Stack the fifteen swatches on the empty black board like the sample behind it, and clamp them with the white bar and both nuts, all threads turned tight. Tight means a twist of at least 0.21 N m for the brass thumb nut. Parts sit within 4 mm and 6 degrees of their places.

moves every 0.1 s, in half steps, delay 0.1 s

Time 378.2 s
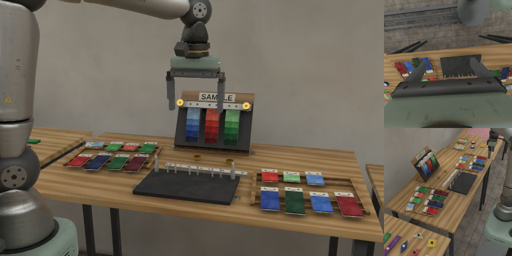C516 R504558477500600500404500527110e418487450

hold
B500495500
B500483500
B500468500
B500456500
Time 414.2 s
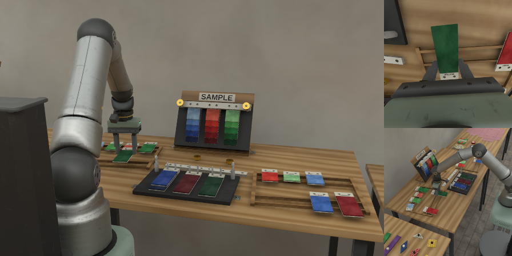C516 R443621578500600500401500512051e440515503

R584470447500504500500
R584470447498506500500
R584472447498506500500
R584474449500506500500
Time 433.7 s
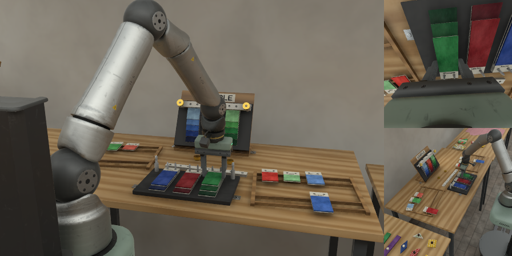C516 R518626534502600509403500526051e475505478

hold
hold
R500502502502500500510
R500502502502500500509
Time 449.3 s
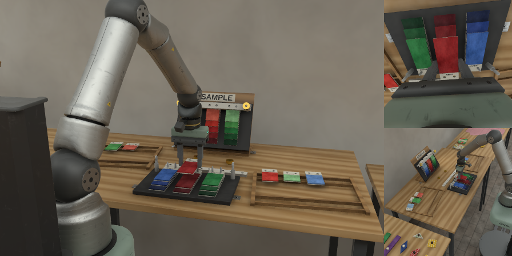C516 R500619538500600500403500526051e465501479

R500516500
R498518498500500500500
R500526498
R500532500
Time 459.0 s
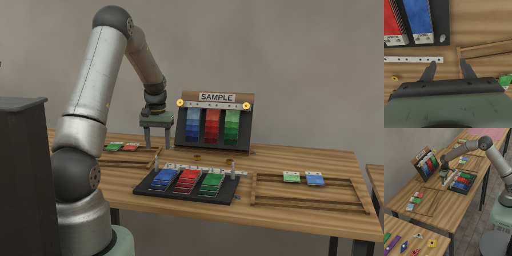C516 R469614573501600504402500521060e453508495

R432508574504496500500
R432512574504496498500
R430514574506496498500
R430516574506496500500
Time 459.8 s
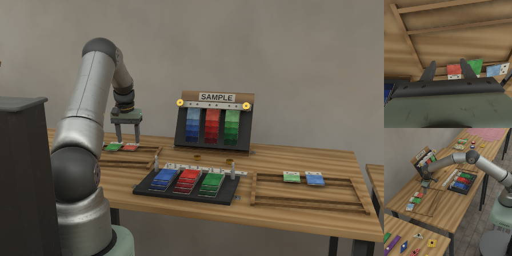C516 R438620605502599511401500515060e439530514

R434518570504496500500
R446514560504498500500
R461510543
R477506525
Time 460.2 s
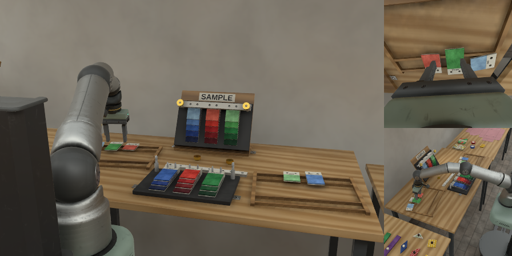C516 R424624620502599513401500512060e431550524

R490502512
hold
hold
hold
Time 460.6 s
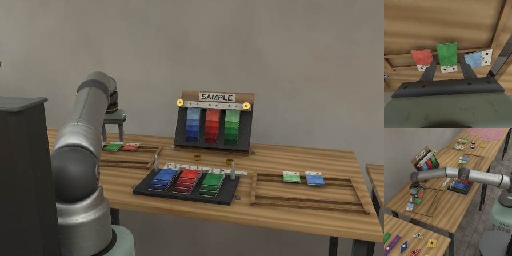C516 R420625623502599513401500512060e429558526

R500514502502498500500
R500528502
R500528500
R500520500
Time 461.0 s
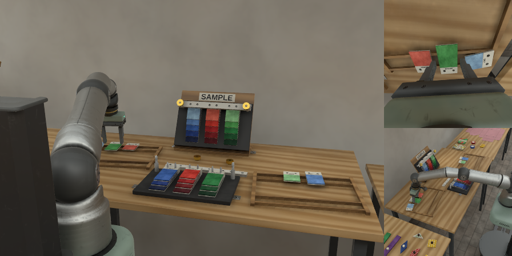C516 R420628624502599514401500511060e429558526

R500512500
hold
hold
R500500500500500500486
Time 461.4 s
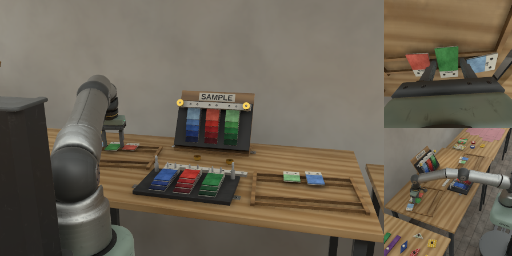C516 R420631624502599514401500511060e429559526

hold
hold
hold
R500496500
R500478500
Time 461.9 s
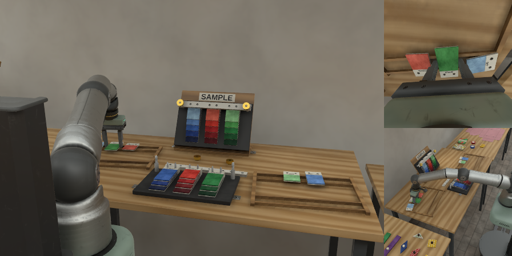C516 R420630624502599514401500511051e429559526

R506460496
R527464475
R551478454500502500500
R564484440
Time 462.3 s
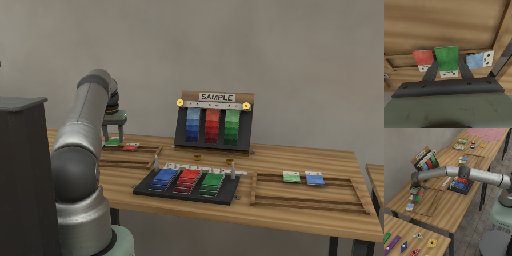C516 R423625621502599514401500511051e431551524

R570486434500502500500
R574484430498504500500
R574484430498504500500
R572484432
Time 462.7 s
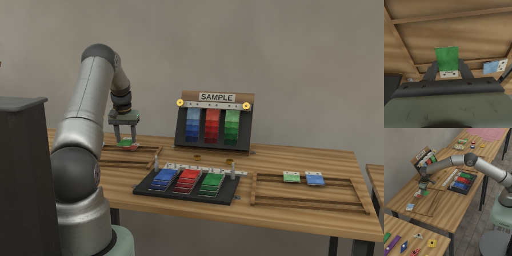C516 R438621607502599515401500514051e439530515

R572484432500502500500
R574484432500504500500
R574484432498504500500
R574486432498504500500
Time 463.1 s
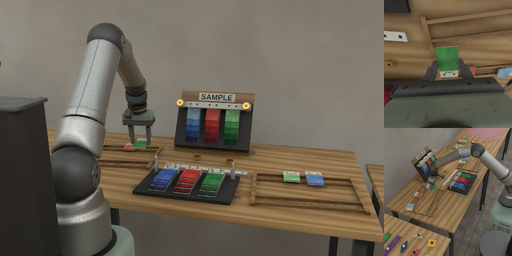C516 R455617592502599515401500516051e447517504

R574488430498504500500
R574490432500504500500
R574494432500504500500
R574496430498504500500
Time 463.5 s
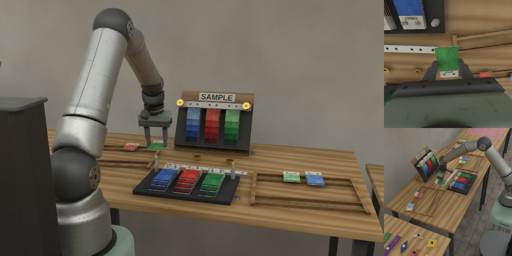C516 R472615577502599514402500519051e454508494

R574498432498504500500
R574502432500504500500
R574504430500504500500
R576504430500504498500
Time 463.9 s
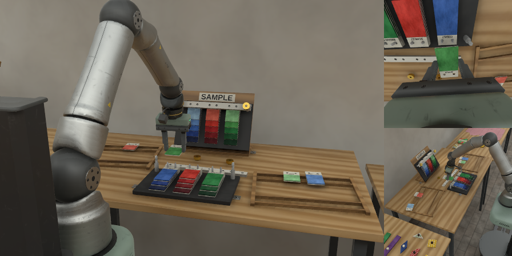C516 R488614562503599514402500522051e461503485

R574508432
R574510432498504500500
R574512432
R566512440500502500500
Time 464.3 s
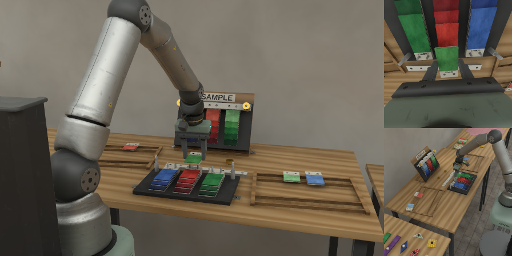C516 R505616546504599514403500525051e467501478

R554510448
R537506465
R521502481
R510502492
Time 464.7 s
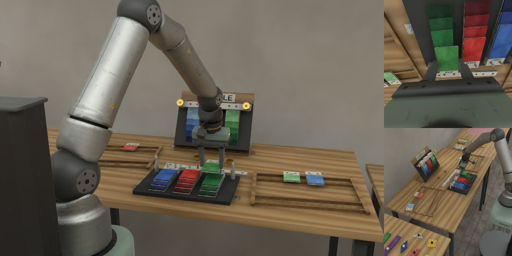C516 R518618535504599514403500526051e473501473

hold
hold
hold
R500506500
R498512500
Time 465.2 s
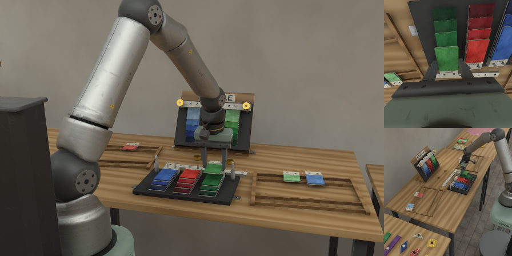C516 R519618534504599514403500526051e473501473

R498514500500502500500
R500516500
R500520500
R500524500
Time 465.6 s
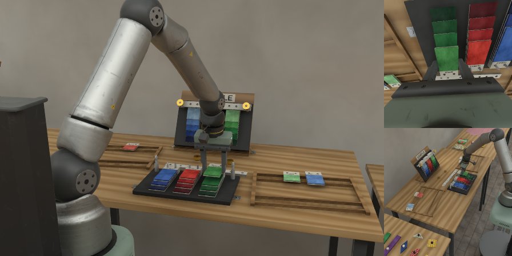C516 R519621534504599514404500526051e474502474

R500518500
R500508500
R500502500
R500502500
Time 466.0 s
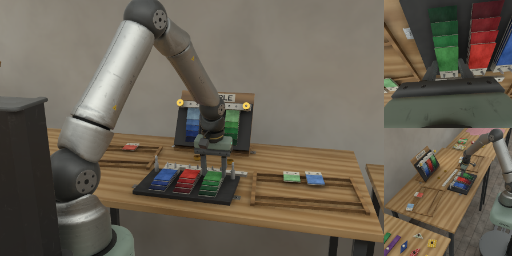C516 R519625534504599514404500526051e476503476

hold
hold
R500502500500500500510
R500502500500500500509
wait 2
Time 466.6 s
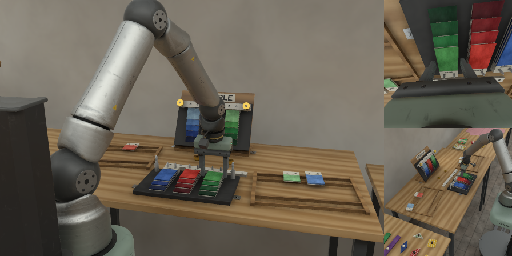C516 R519625534504599513404500526060e476504476

R500488500
R500468500
R522460501
R560466502502498500500
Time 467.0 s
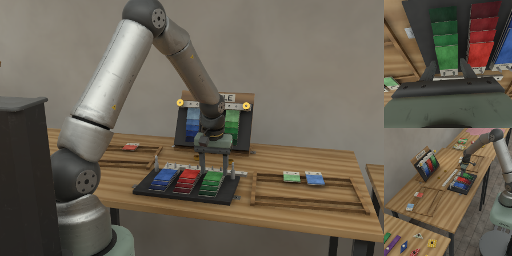C516 R519622534504599513404500526060e475502475

R590472503504496500500
R600476505504496498500
R600482505506498498500
R602490505506498498500
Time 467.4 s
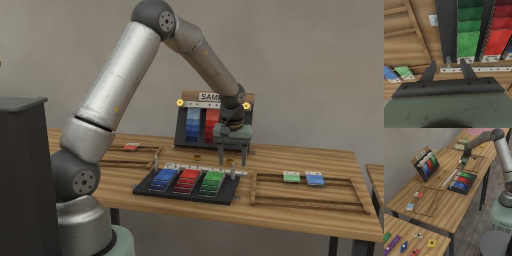C516 R536615535504599516403500524060e482505473

R604498505506496498500
R602506507506496498500
R602512505506496498500
R602518505506496498500
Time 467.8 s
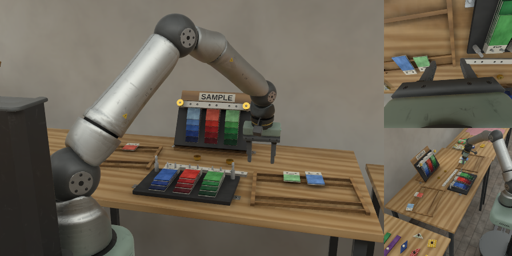C516 R559614536505598520402500522060e495514474

R600522505506498498500
R600524505506498498500
R598524505506496498500
R596524505506498500500
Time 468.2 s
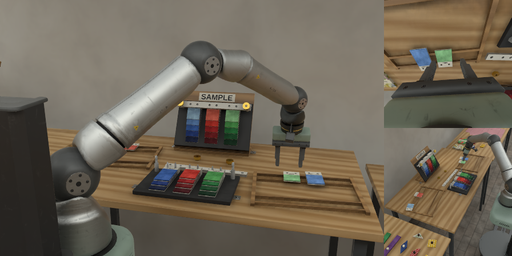C516 R581619538505597524402500519060e509531475

R582520505
R560514502504500498500
R534506503
R516500502
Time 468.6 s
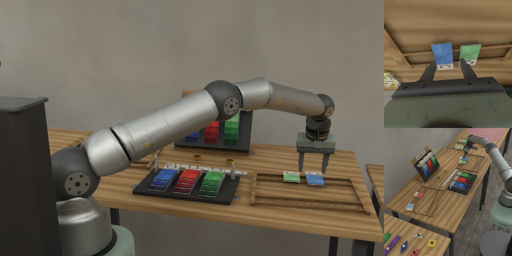C516 R599624538504596527402499518060e519553477

hold
hold
hold
R500516502500498498500
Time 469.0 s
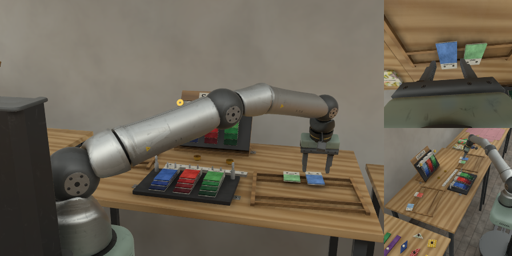C516 R601624538505596527402500518060e520557477

R500530502
R500530502
R500520502
R500512500
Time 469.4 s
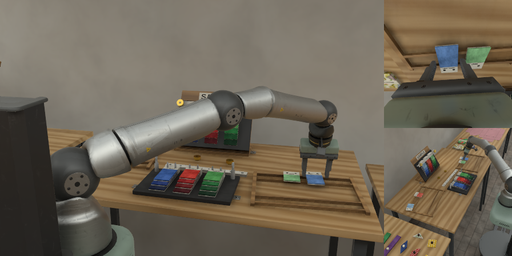C516 R601628539505596527401501517060e521558477

hold
hold
R500500500500500500486
hold
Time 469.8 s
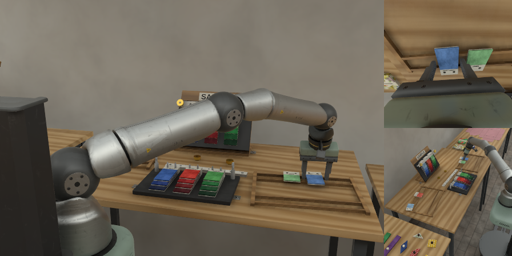C516 R601630539505596528401501517060e521559478

hold
hold
R500496500
R500478500
R494460500
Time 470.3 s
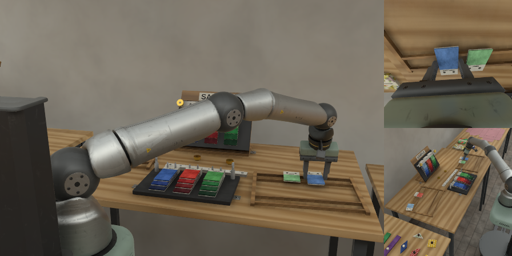C516 R601630539505596527401501517051e521559478

R468464503
R440476504
R420480504
R408480505498502502500
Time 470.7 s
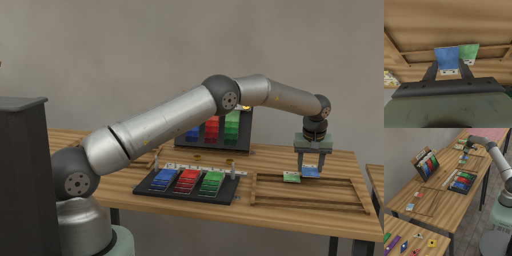C516 R594623539506596528401501517051e516545476

R402480505
R400480503500502500500
R400478503500502500500
R400480503498502502500
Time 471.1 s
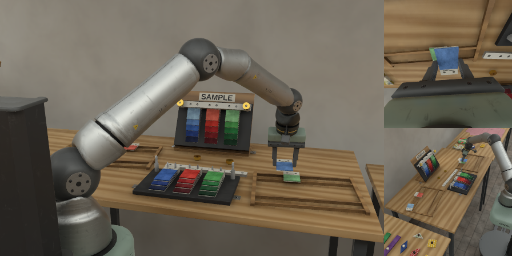C516 R573618540506596528402501519051e504524474

R400482505498502502500
R402482505500502500500
R400486505500502500500
R400492507500502502500
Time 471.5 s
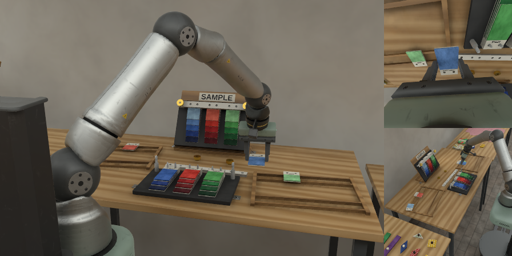C516 R551614541507596527402501520051e490510472

R400496507500502502500
R400502505500504500500
R400508505
R400510505498502502500
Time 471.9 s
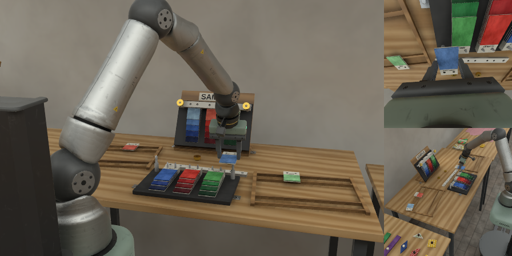C516 R528613542507596527403501523051e478502471

R400510505498502502500
R400510505500502500500
R400510505
R400512505500502500500
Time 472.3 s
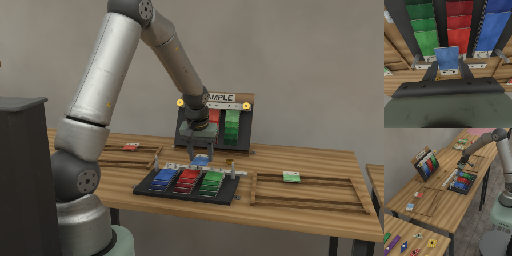C516 R506615543507596527403501524051e466497471

R408510505
R422508504
R444506504500500502500
R468504503
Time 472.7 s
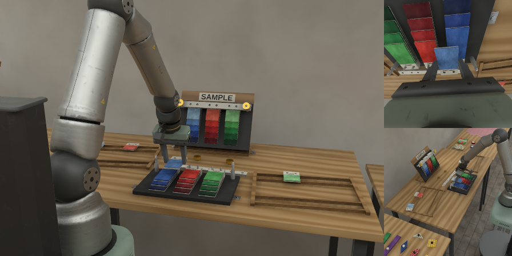C516 R486618544508596527403501525051e457495471

R486500502
R496500500
R498500500
hold
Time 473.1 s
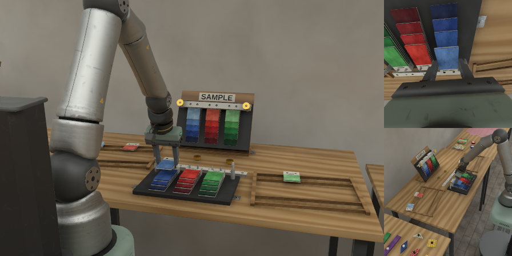C516 R481618544507596527403500526051e455495472

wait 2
R502506502
R502512502500502500500
R502516502
R500516500
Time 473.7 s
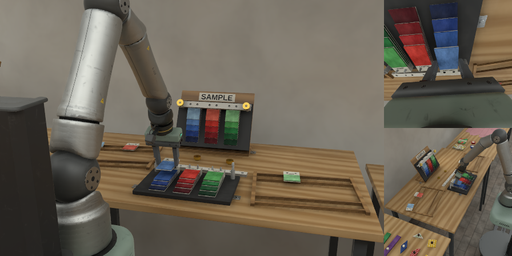C516 R481619544507596527403500526051e455495473

R500520500
R500524500
R500518500
R500510500
